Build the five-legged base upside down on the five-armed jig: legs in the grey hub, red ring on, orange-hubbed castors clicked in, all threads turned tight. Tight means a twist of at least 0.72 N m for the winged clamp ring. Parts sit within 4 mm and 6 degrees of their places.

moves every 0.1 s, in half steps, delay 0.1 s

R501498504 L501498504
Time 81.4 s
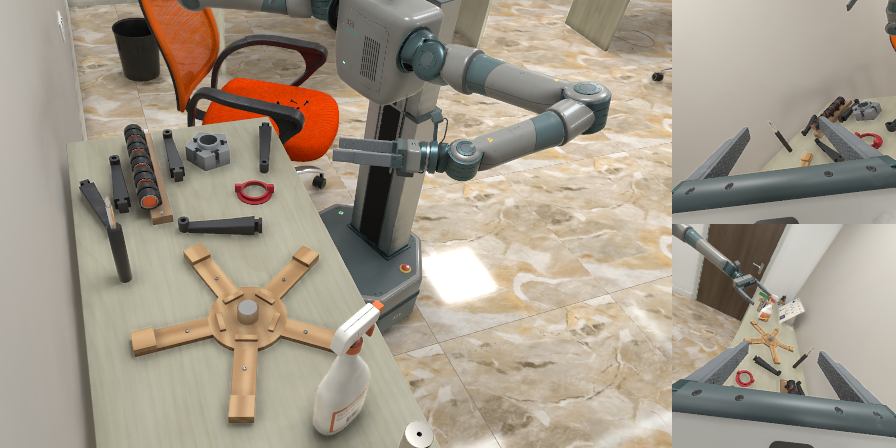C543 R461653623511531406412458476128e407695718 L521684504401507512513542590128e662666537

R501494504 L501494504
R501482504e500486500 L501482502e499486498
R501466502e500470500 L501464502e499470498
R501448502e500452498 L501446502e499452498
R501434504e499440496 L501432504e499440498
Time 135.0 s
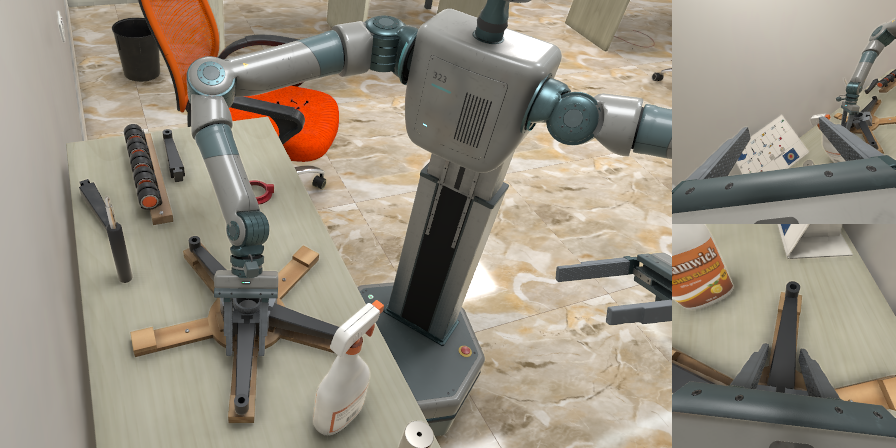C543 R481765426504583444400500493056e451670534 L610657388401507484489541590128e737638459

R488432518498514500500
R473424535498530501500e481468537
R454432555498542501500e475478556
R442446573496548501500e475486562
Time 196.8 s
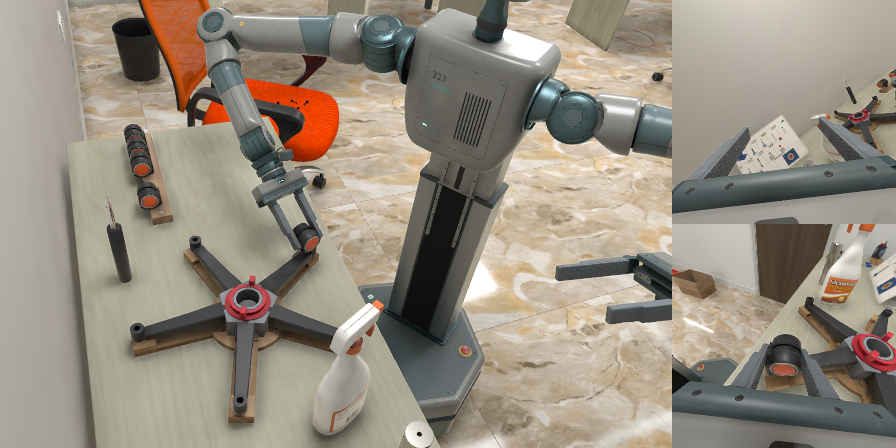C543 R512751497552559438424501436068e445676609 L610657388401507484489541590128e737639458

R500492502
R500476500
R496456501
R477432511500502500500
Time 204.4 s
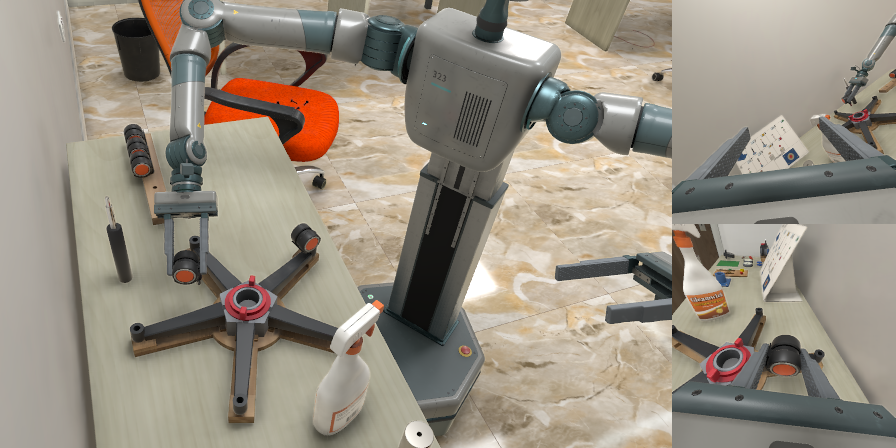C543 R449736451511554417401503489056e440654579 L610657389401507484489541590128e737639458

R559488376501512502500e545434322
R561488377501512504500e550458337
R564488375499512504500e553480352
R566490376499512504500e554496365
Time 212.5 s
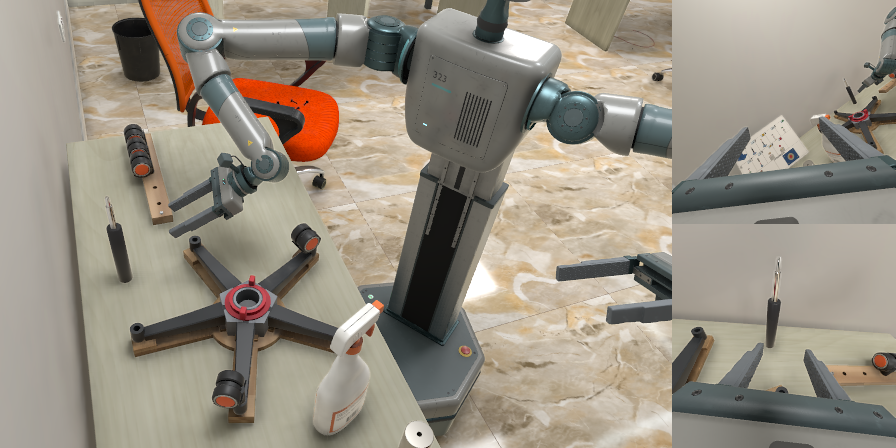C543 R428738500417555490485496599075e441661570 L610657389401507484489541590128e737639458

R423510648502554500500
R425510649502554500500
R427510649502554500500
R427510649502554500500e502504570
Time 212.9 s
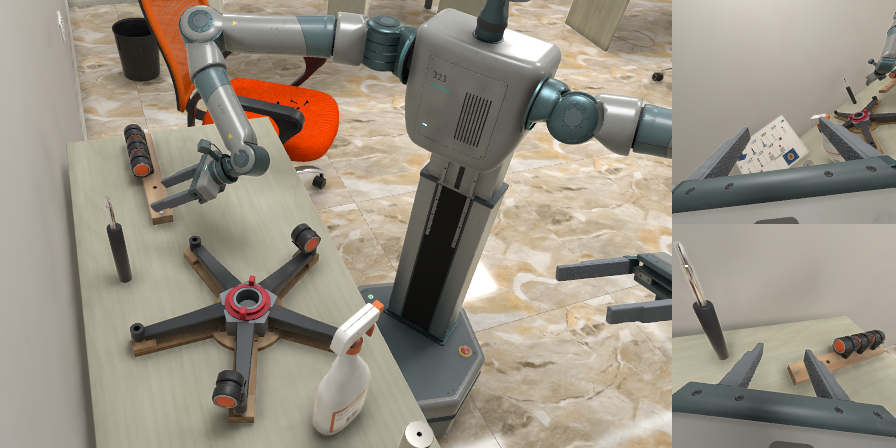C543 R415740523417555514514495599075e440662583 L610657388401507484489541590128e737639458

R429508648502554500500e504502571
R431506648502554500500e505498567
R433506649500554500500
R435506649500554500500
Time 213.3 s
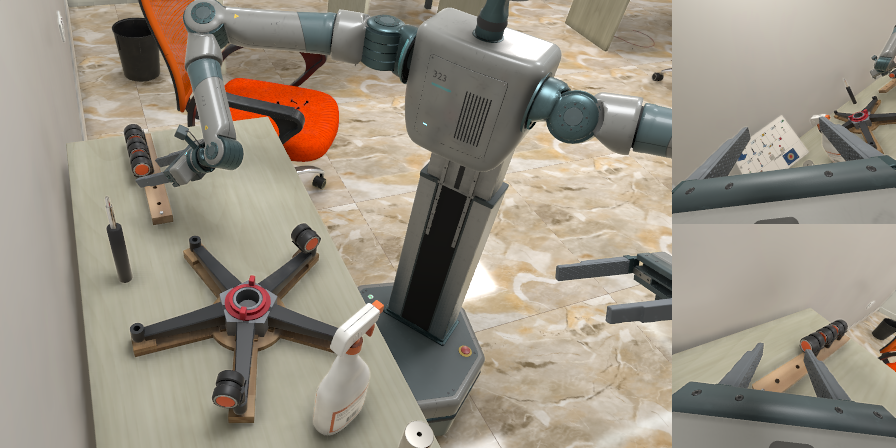C543 R404742546425554538542495590075e441662594 L610657389401507484489541590128e737639458

R435504647500554500500
R437502648502554500500
R440502646502554499500
R440502646500552498500
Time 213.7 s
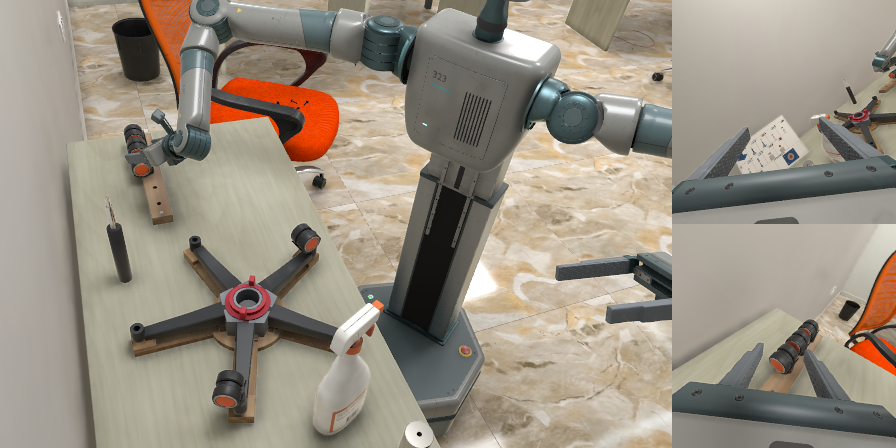C543 R395743567438555556564494576075e443663602 L610657389401507484489541590128e737639458

R442502645500552498500e506500528
R444500643500550500500
R449498630500548500500
R457498615500542500500
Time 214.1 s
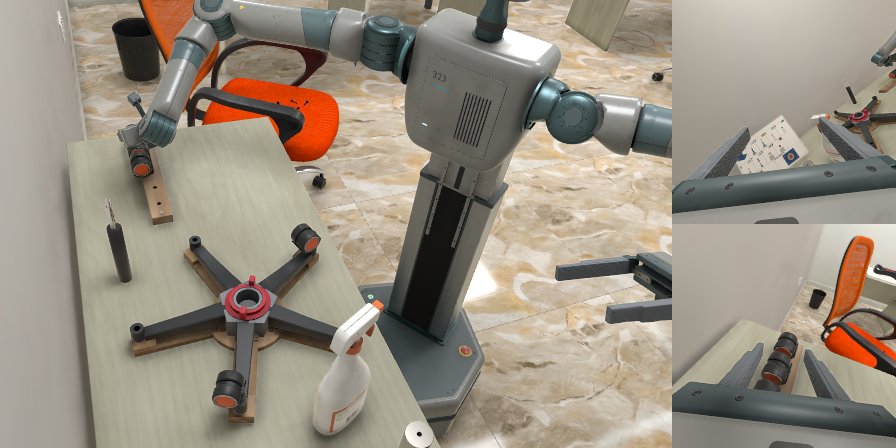C543 R384743592460555573585493552075e444663609 L610657389401507484489541590128e737639458

R469508581500530500500
R482516551
hold
R498508510501502502500
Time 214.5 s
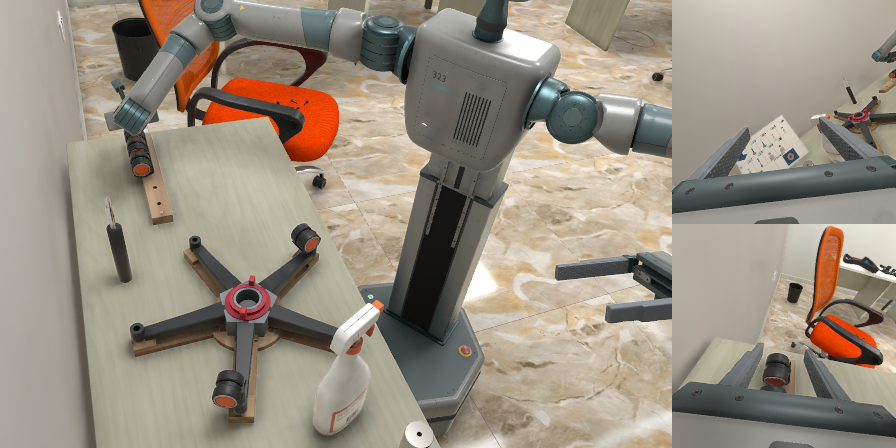C543 R379744604472555579592492538075e444664609 L610657389401507484489542590128e737639458

hold
hold
R502498500500500500500
hold
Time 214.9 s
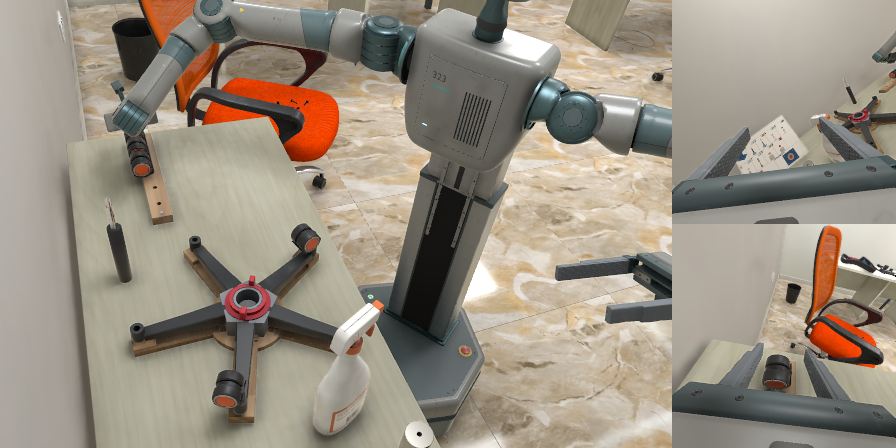C543 R379746605473554579593493537075e444665608 L610657389401507484489541590128e737639458

R502506500
R503518497
R503534497
R503550497
R502558499
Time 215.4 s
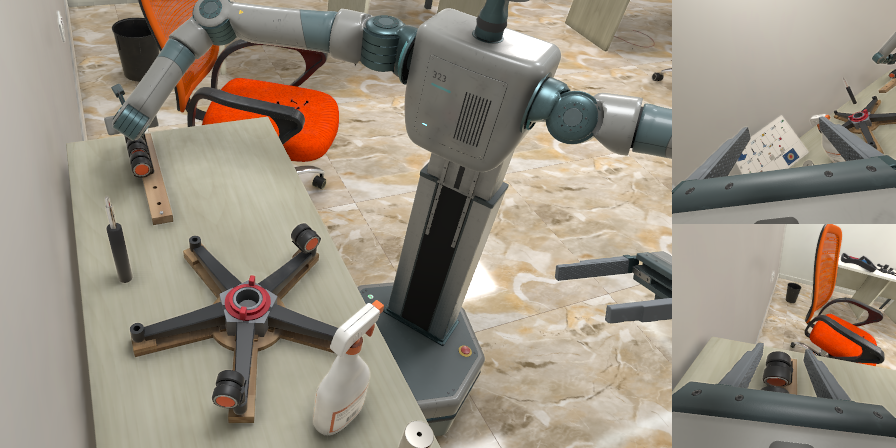C543 R379750605473554580593493537075e443667606 L610657389401507484489541590128e737639458

R502560500
R502552500
R502540500498500500500e495514470
R501526502e498508483
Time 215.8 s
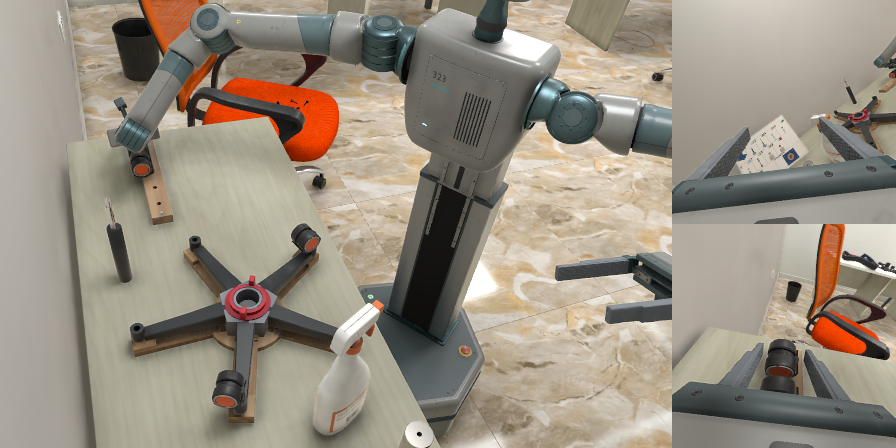C543 R379758605473554580593493537075e443670602 L610657389401507484489541590128e737639458

hold
hold
hold
R502500500500500500460
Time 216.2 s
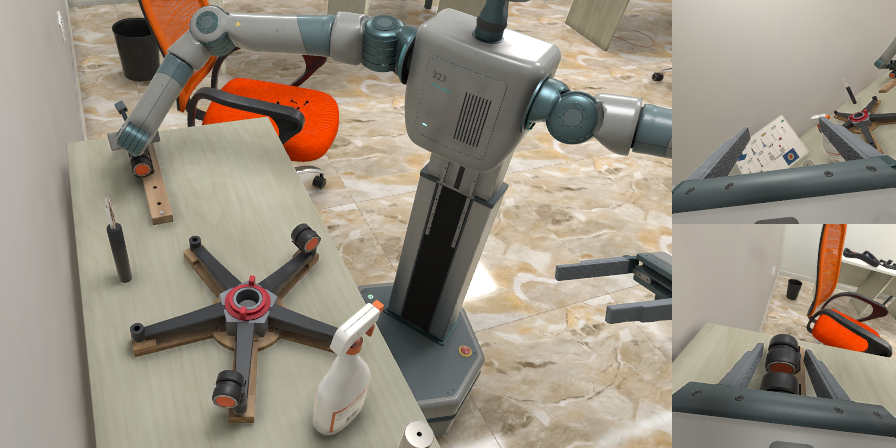C543 R379761605473555579593493537075e443671600 L610657389401507484489541590128e737639458

R502500500500500500460
R502498500502500500460
R501498502502500500490
R501486502502500500490
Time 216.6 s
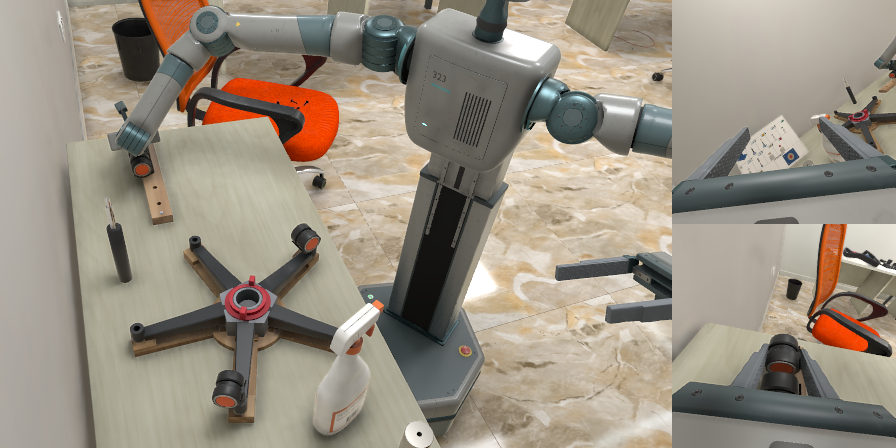C543 R379761605473555579593493537056e443671600 L610657389401507484489541590128e737639458

R501466502500500500490
R501434496500494502500
R501398486500482502500
R505382460500470502500
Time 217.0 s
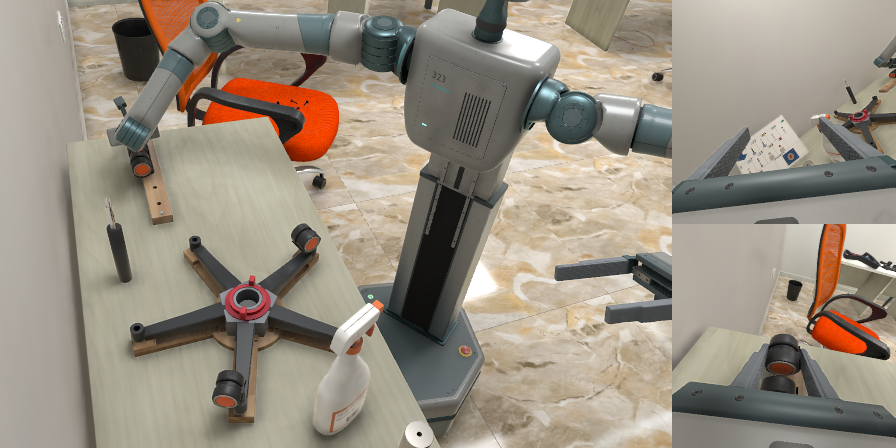C543 R379755604472555579592493538056e443669603 L610657389401507484489541590128e737639458

R512382429500460502500
R519404398500456502500e503468521
R524432370500454502500e496478489
R527458354500454502500e489480467
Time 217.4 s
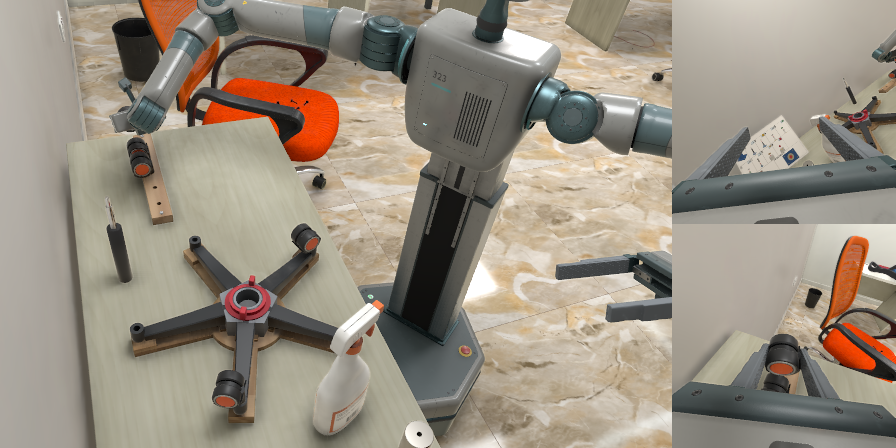C543 R381737590453555569581494559056e445662612 L610657389401507484489542590128e737639458

R531478347500452502500
R537488346500452502500
R541494347500452502500
R545496348498452501500
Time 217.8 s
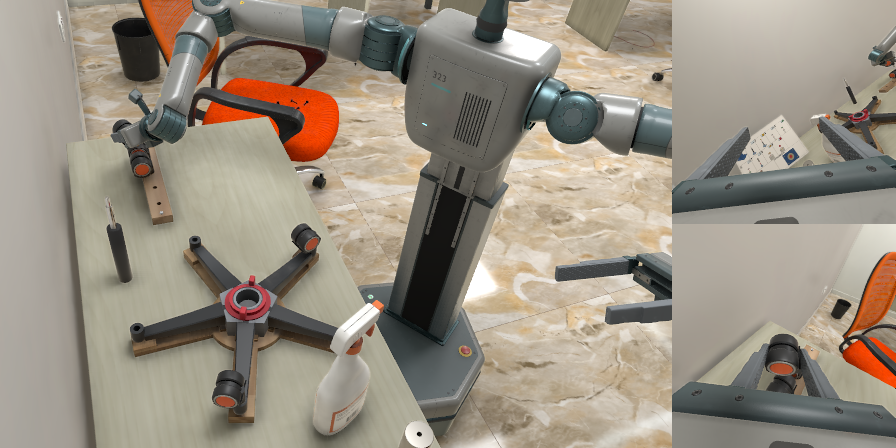C543 R386734566436554555563495578056e443660604 L610657389401507484489541590128e737639458

R548496347498452501500
R552496348496452501500e486494427
R553494348498452501500e491490424
R557494349498452500500e491492422
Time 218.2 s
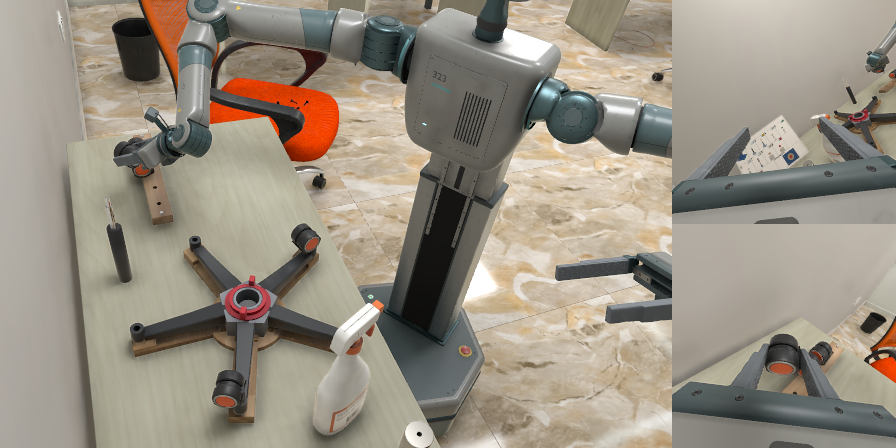C543 R394734542424554536540497591056e441659594 L610657389401507484489541590128e737639458

R561494350498452500500e495492425
R563494350498452500500e496496421
R565494353496452499500e500492420
R565494351496452499500
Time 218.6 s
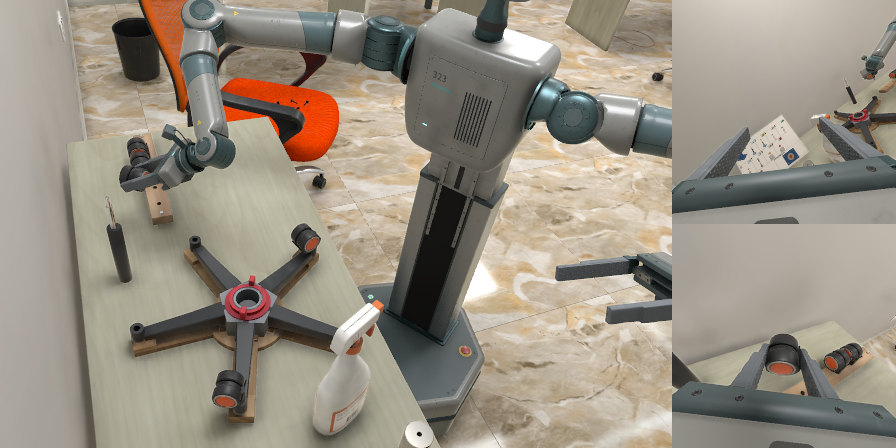C543 R403733517417554515516497599056e440658582 L610657389401507484489541590128e737639458

R565494351496452499500
R566494349498452500500
R564494348498452500500
R560496348498452500500
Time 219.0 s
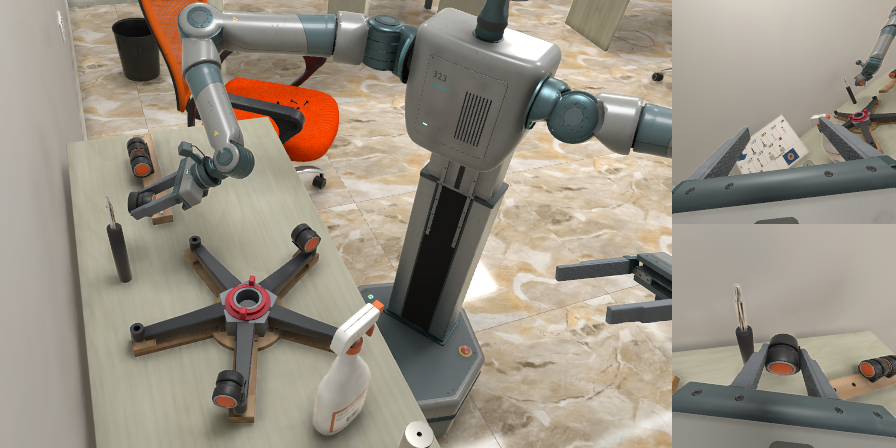C543 R413732493417555492490498599056e441658569 L610657388401507484489541590128e737639458

R554496346496452499500e511492427
R548498345496454499500
R542498343496456499500
R536500344498466500500
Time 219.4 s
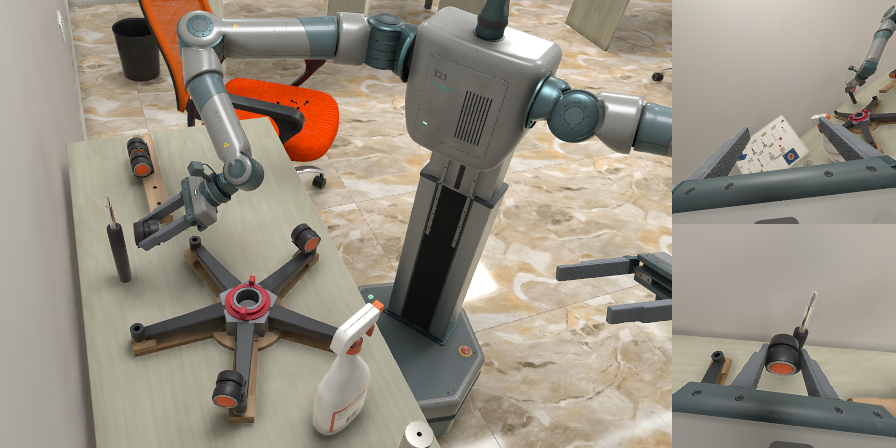C543 R420732472420555474468499595056e442657560 L610657388401507484489541590128e737638458

R527502346498478500500
R519502346e545508375
R510504348
R503502355
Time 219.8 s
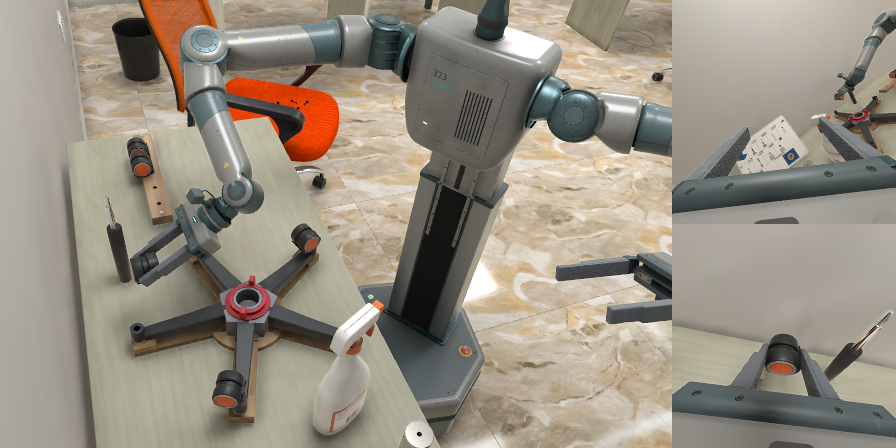C543 R425733444424555464457500590056e449658539 L610657388401507484489541590128e737639458

R497500370
R494506400
R494516437
R497518469
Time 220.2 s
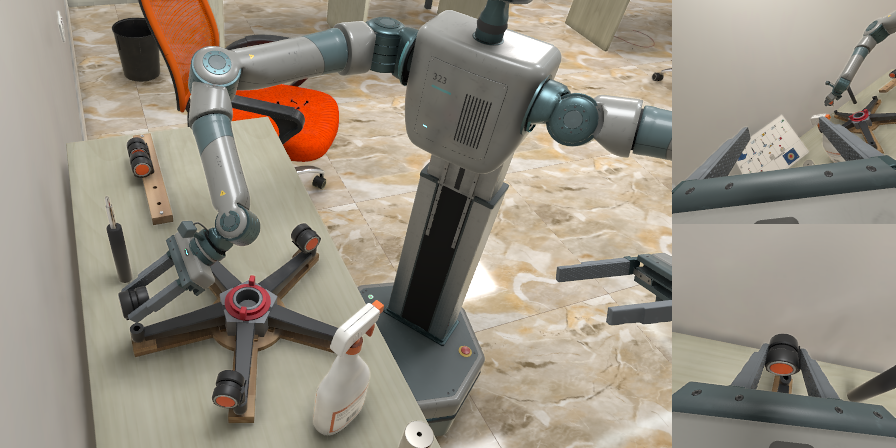C543 R424734425424555464457500590056e456661525 L610657388401507484489541590128e737639459

R496514491
hold
hold
hold
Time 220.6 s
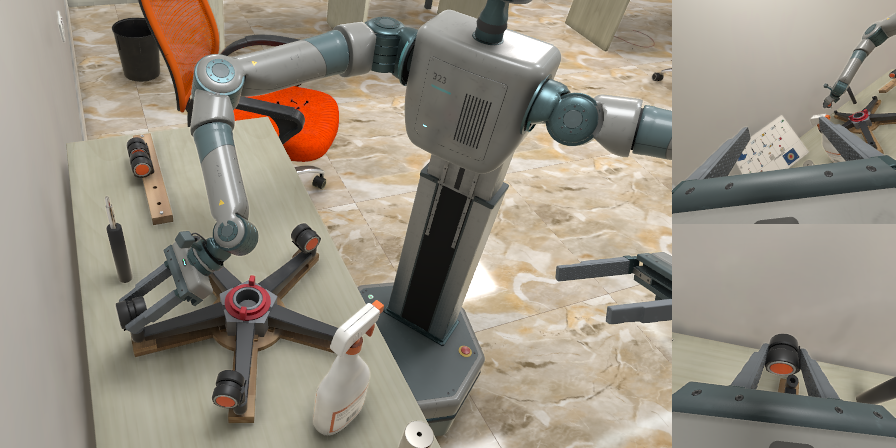C543 R424736424425555464457500590056e457663523 L610657388401507484489541590128e737639459

R499508504
R497516503
R498528501
R496536501
R498542501
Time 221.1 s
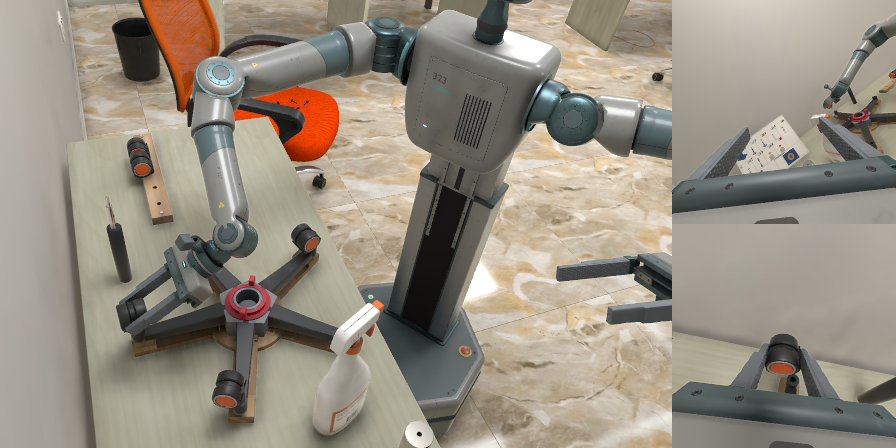C543 R424739424424555464457500590056e458665523 L610657388401507484489541590128e737639459

R498544501
R499544504
R499544504498500500500e510528490
R501542504e511526488
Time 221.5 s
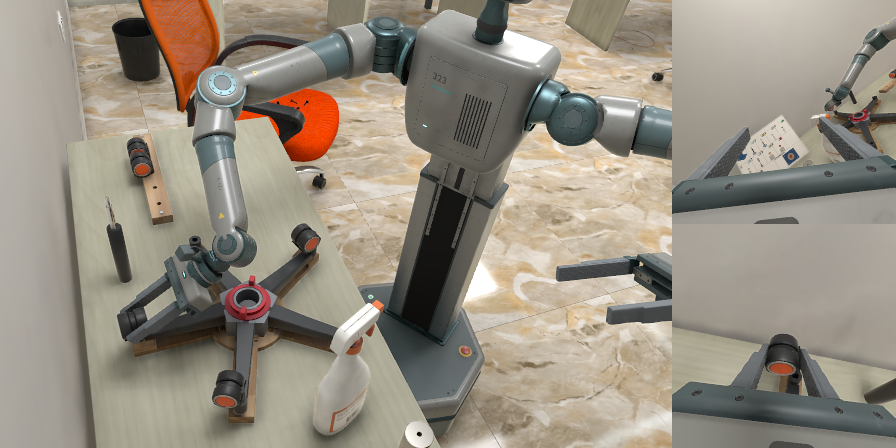C543 R423746423424555464457500590056e459669522 L610657388401507484489541590128e737639459

R501552504
R501566504
R499580504
R499592506
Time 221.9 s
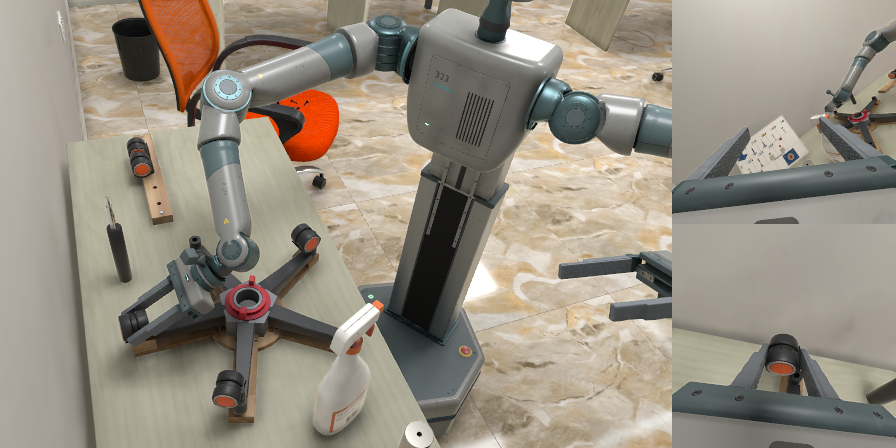C543 R424746423422551463457499590056e461672519 L612657390401506484489542590128e737640458

R496598507
R497596512501500486490
R501592513502500484490
R500544508498500489490
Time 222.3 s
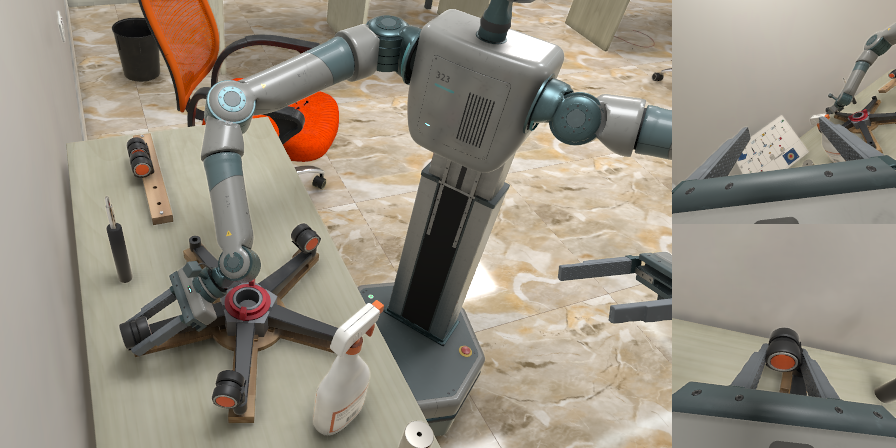C543 R423755423422551464457498590056e462676519 L610657389401507484489541590128e736640458

R500538510500500490490
R499510512500500490490
R499480514
R499470514
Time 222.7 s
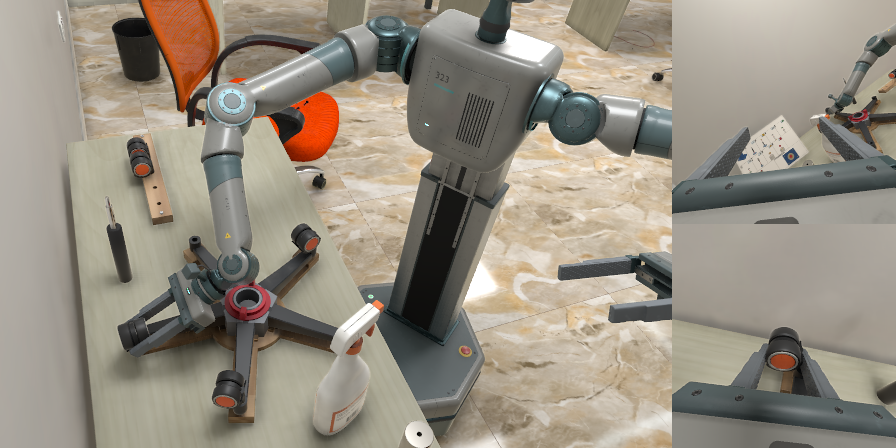C543 R423755423423552463456498590056e461676519 L611657389401507484489541590128e736640458

R499464514
R500464508498500500500
hold
hold
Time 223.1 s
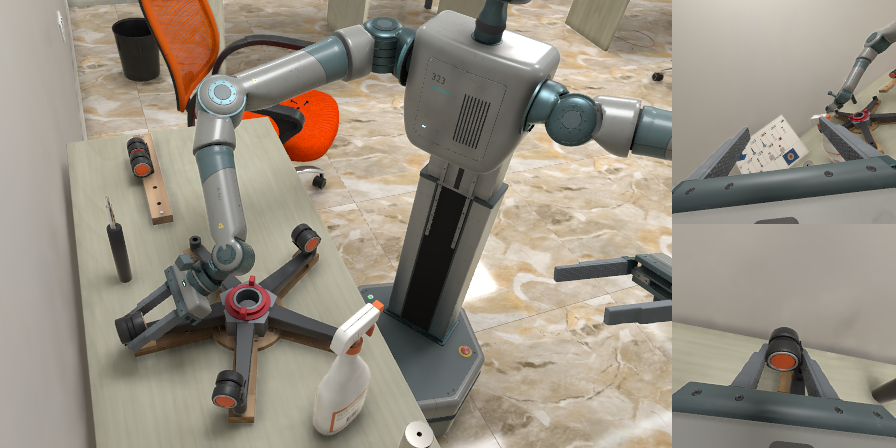C543 R423751424425555464457500590056e459672522 L610657389401507484489541590128e737639459

hold
hold
R500500502
hold
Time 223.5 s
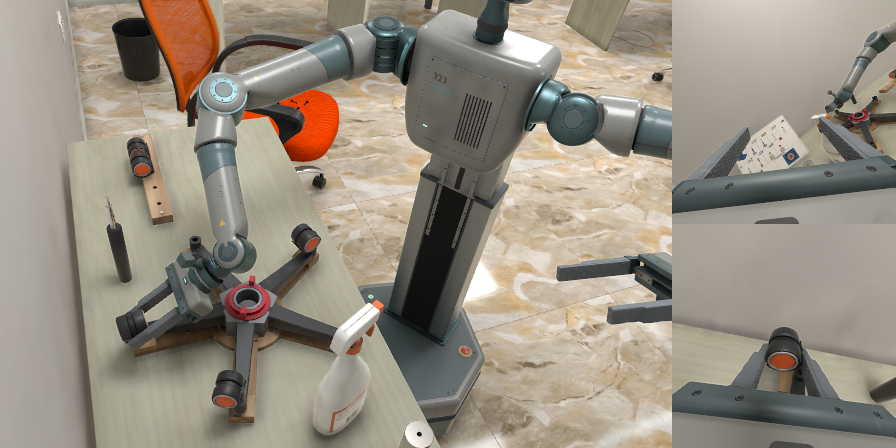C543 R423750424424554464457500590056e459672522 L610657388401507484489541590128e737639459

hold
hold
R501498502
hold
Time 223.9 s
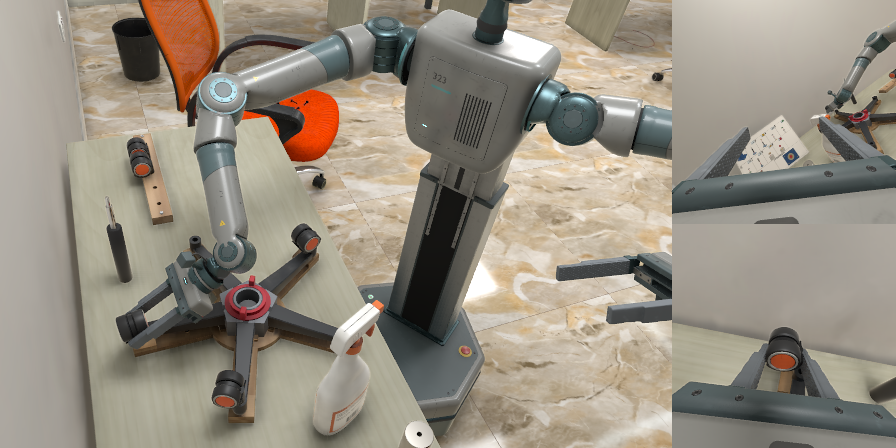C543 R423750424424554463457500590056e459672522 L610657388401507484489541590128e737639459

hold
hold
R501484504e504488493
R499470506497500503500
R496456516496500509500
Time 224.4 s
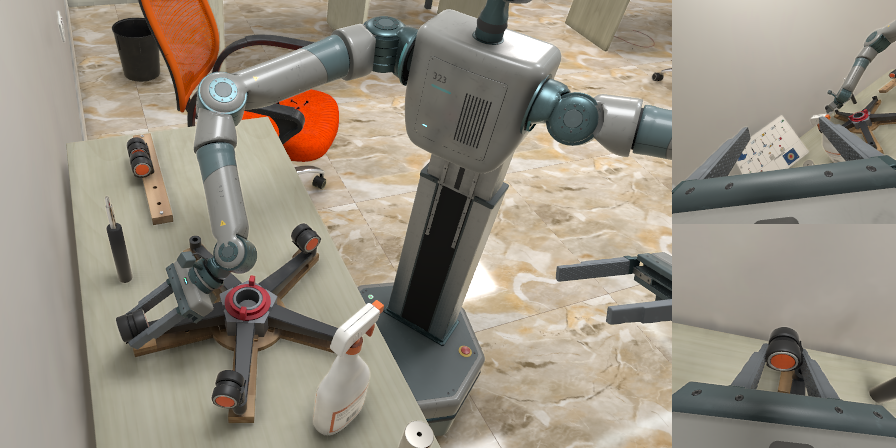C543 R423749424424554463457500590056e459670522 L610657388401507484489541590128e737638459

R494454527493500515500
R492460533492500517500
R492470533493500515500
hold
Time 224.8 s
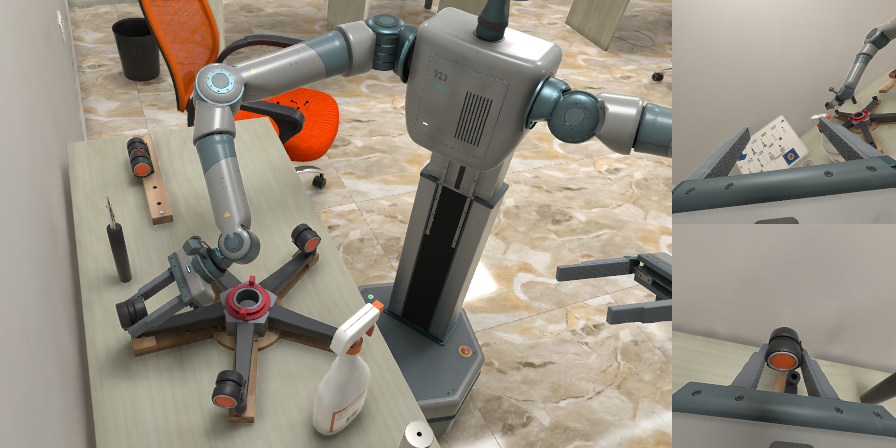C543 R423743427421548462457500590056e457668524 L610657388401507484489541590128e737638459

R497492514
hold
hold
hold
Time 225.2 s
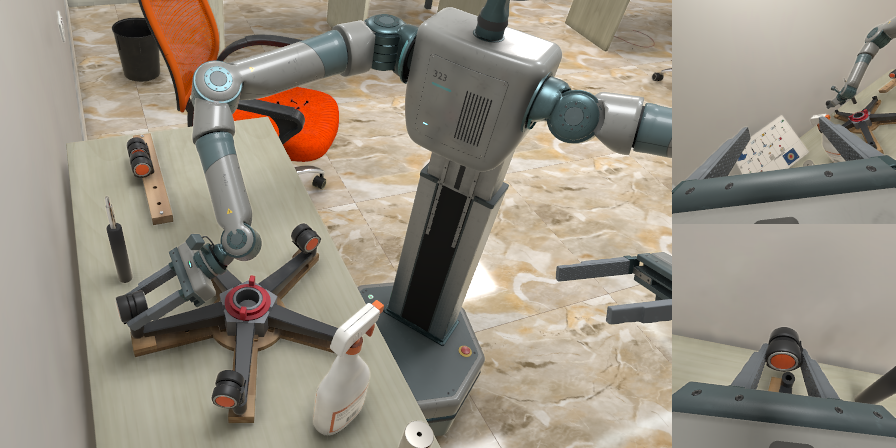C543 R422742429420545461456500590056e456668526 L610657388401507484489541590128e737638458

hold
hold
hold
R497500503
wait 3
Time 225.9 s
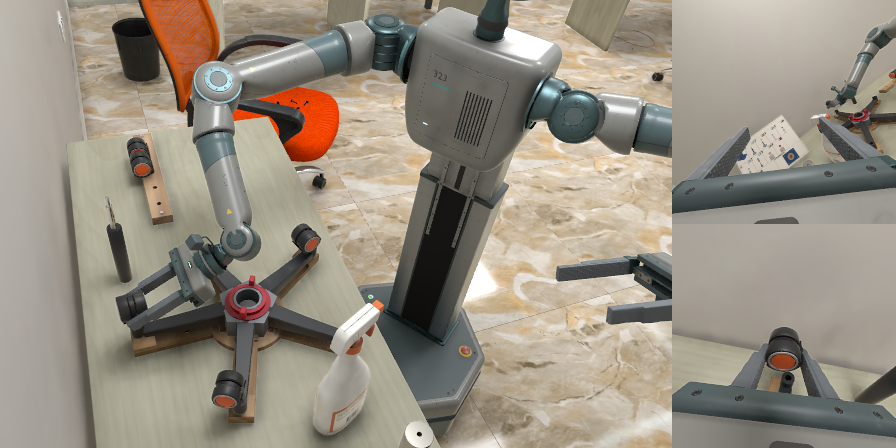C543 R422742429419545461457500590056e456668526 L610657388401507484489541590128e737638459

R499498504
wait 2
R499504504
R499510504500500502500
R499518504
R501524504
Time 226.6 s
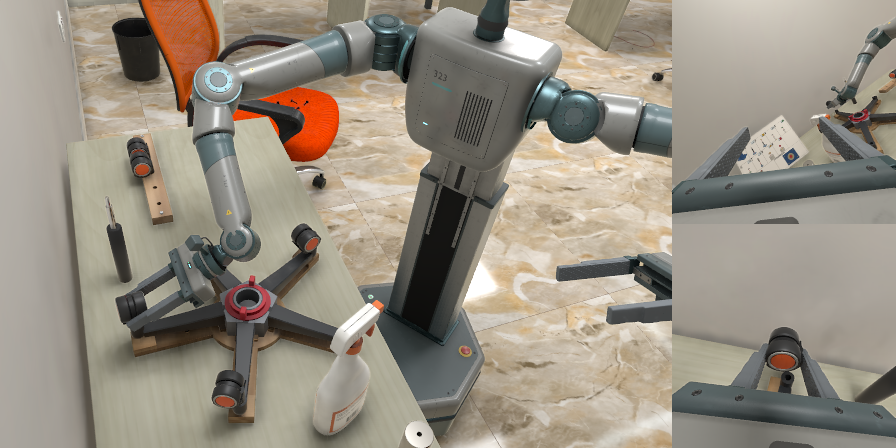C543 R422743430419544461457500590056e456668526 L610657388401507484489541590128e737638459

R501528502
R501528502
R500526502
R499524504
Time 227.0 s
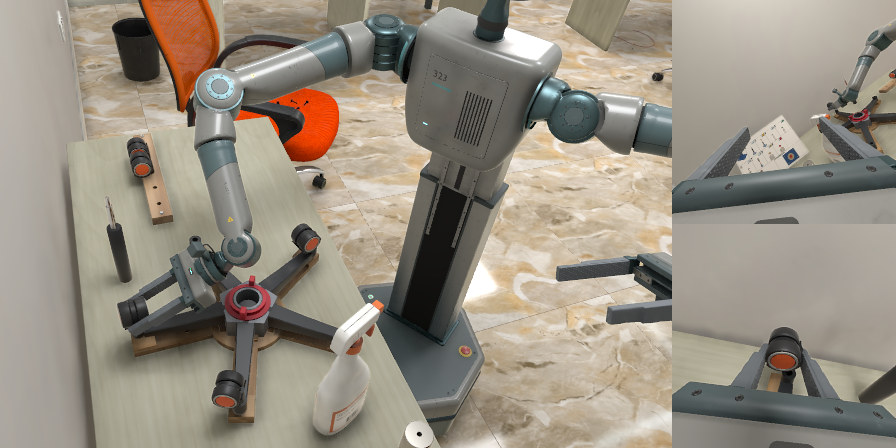C543 R422748430419544461457500590056e457672525 L610657388401507484489541590128e737638459

R499518504
R500512502
hold
R497506503
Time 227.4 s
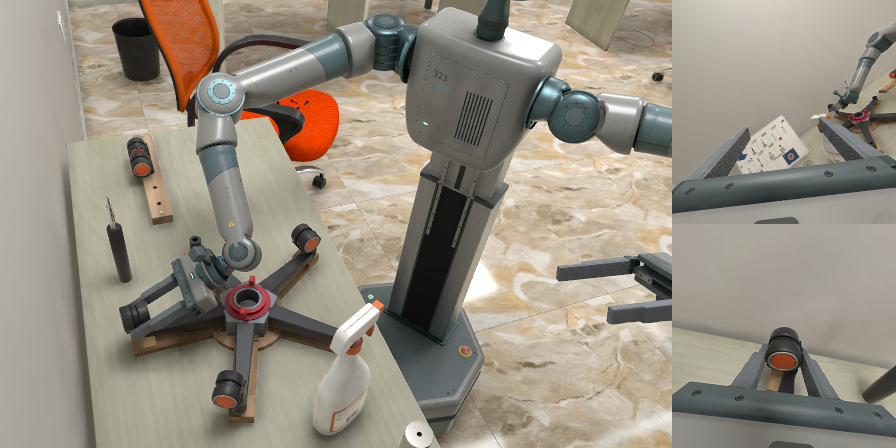C543 R422750429419544461456500590056e457674525 L610657388401507484489541590128e737638459

hold
hold
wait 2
R497502503
R497508503
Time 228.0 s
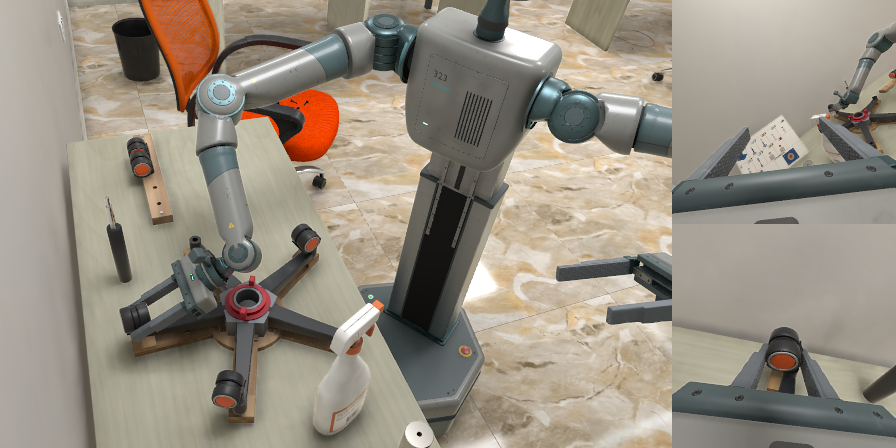C543 R422751430419544461456500590056e457674525 L610657388401507484489541590128e737638458

R497512503
R497512503500500502515
R495508503
hold
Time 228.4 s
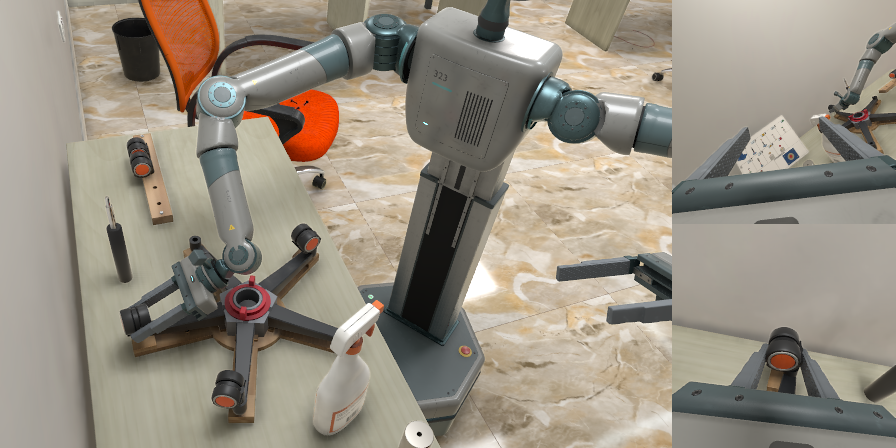C543 R422753430419544461457500590071e458676525 L610657388401507484489541590128e737638458

hold
R501498502
hold
R501500502500500498500
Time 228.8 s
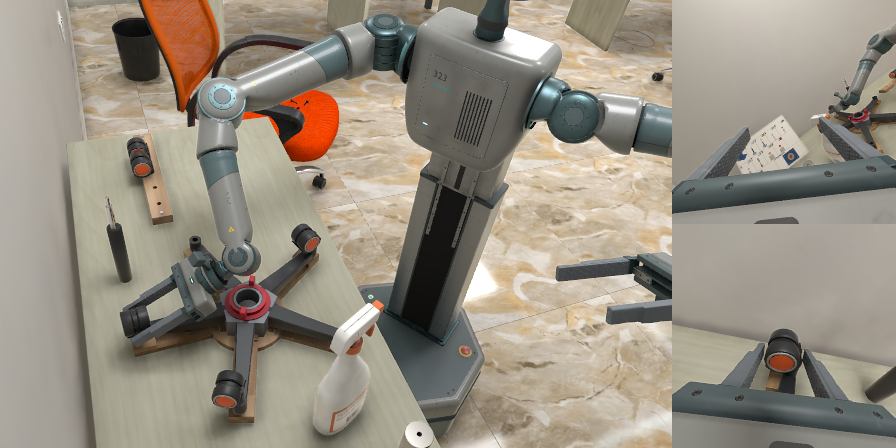C543 R422754430419544461457500590071e458676525 L610657388401507484489541590128e737638458

R500508502504500493500
R500518502507498487500
R500526502508498483500
R501530502507498485500
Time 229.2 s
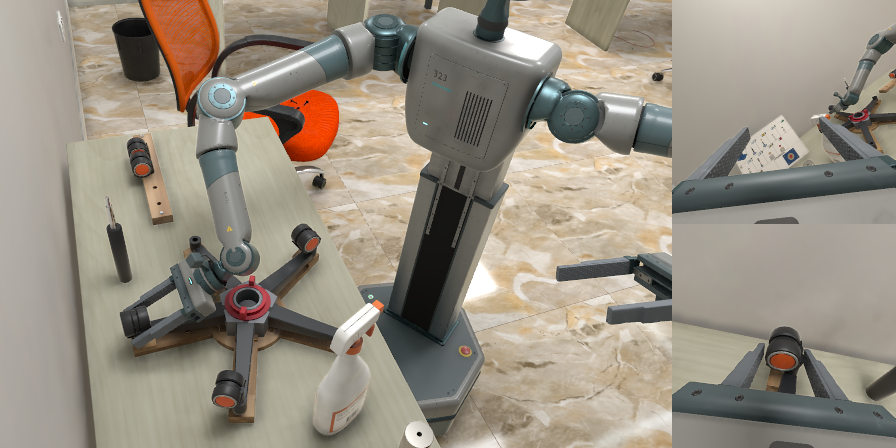C543 R422756429421549462456499590071e458676525 L610657388401507484489541590128e737638458

R501526504505498489500
R501522504
hold
hold
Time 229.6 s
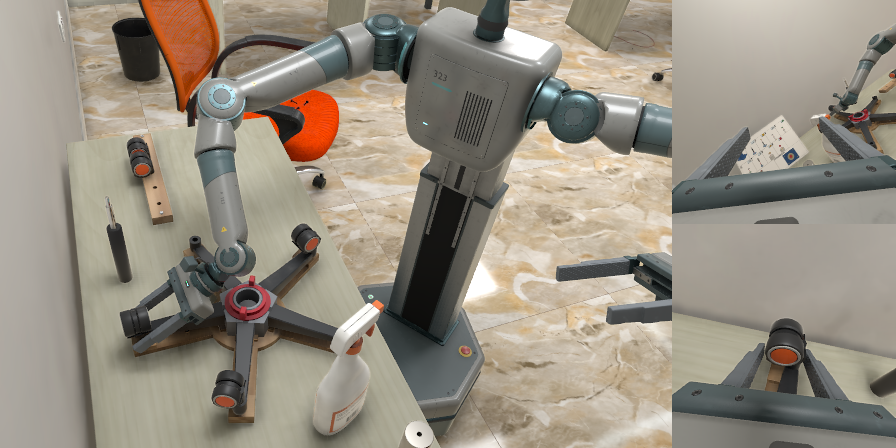C543 R422760430424553462455500589071e458677525 L610657388401507484489541590128e737638459

hold
R500500502500500500460
R500498502500500500460e505496489
R500500502500500500460
